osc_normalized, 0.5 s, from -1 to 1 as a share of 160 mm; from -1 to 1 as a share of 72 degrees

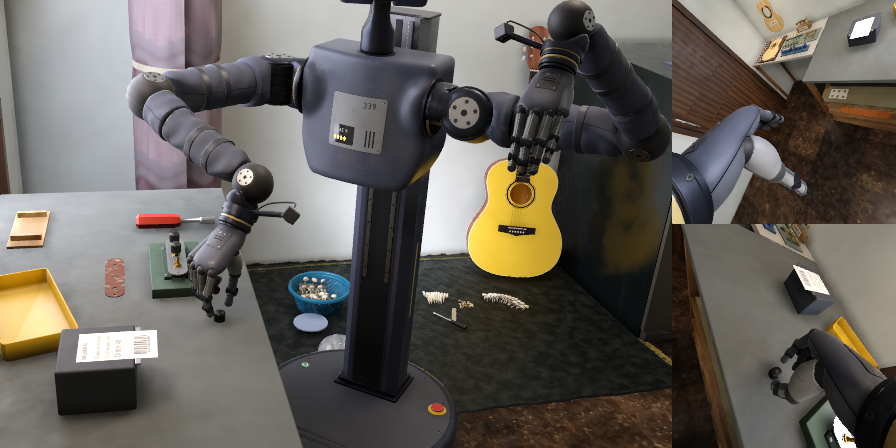R 572 -35 31, 0 0 -100, 99 -14 0, 18, tips 15 23 124, 15 70 125, 6 43 74, -10 40 66, -22 39 60. L 374 410 346, 0 0 -100, -100 0 0, 96, tips 15 12 123, 21 -106 124, 4 -106 125, -13 -107 122, -28 -104 102. Camera 1607 669 740, -83 -39 -40, -45 89 6

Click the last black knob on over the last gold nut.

[0.001, 0.001, -0.085, 0.000, 0.000, 0.000, 0.62, 0.000, 0.000, 0.000, 0.000, 0.000, 0.000, 0.000, 0.000, 0.000, 0.000, 0.000, 0.000, 0.000, 0.000, 0.000, 0.000, 0.000, 0.000, 0.000, 0.000, 0.000, -1.00, 0.000, 0.000, 0.000, 0.000, 0.000, 0.000, 0.000, 0.000, 0.000, 0.000, 0.000, 0.000, 0.000, 0.000, 0.000]
